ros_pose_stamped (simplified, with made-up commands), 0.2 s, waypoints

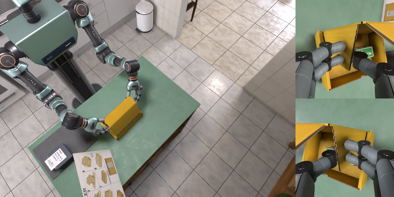R 616 -123 185, 44 47 -76, 20 -88 -43, 0, tips 0 -9 144, 12 8 144, -12 8 144. L 617 108 184, 43 -49 -76, -22 -87 44, 0, tips 0 9 144, 12 -7 144, -12 -8 144. Base. Camera 1002 -160 1251, -28 30 -91, 74 67 -1
right_pose: {position: {x: 0.6161, y: -0.1228, z: 0.1851}, orientation: {x: -0.938, y: -0.043, z: -0.247, w: 0.241}}
right_gripper: {position: 0.0000}
right_thumb: {thumb_x: 0.0000, thumb_y: -0.0090, thumb_z: 0.1442}
right_index: {index_x: 0.0115, index_y: 0.0076, index_z: 0.1440}
right_middle: {middle_x: -0.0115, middle_y: 0.0084, middle_z: 0.1444}
left_pose: {position: {x: 0.6174, y: 0.1082, z: 0.1835}, orientation: {x: 0.937, y: -0.052, z: 0.243, w: 0.246}}
left_gripper: {position: 0.0000}
left_thumb: {thumb_x: 0.0000, thumb_y: 0.0092, thumb_z: 0.1443}
left_index: {index_x: 0.0115, index_y: -0.0071, index_z: 0.1437}
left_middle: {middle_x: -0.0115, middle_y: -0.0084, middle_z: 0.1442}
base: {forward: 0.0000, left: 0.0000, turn_left: 0.000}

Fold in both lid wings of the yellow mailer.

right_pose: {position: {x: 0.6078, y: -0.1174, z: 0.1757}, orientation: {x: -0.921, y: -0.012, z: -0.292, w: 0.258}}
right_thumb: {thumb_x: 0.0000, thumb_y: 0.0127, thumb_z: 0.1309}
right_index: {index_x: 0.0115, index_y: -0.0046, index_z: 0.1390}
right_middle: {middle_x: -0.0115, middle_y: -0.0072, middle_z: 0.1374}
left_pose: {position: {x: 0.6094, y: 0.1042, z: 0.1753}, orientation: {x: 0.920, y: -0.023, z: 0.291, w: 0.260}}
left_thumb: {thumb_x: 0.0000, thumb_y: -0.0140, thumb_z: 0.1302}
left_index: {index_x: 0.0115, index_y: 0.0030, index_z: 0.1397}
left_middle: {middle_x: -0.0115, middle_y: 0.0076, middle_z: 0.1372}
base: {forward: 0.0001, left: -0.0001, turn_left: 0.000}
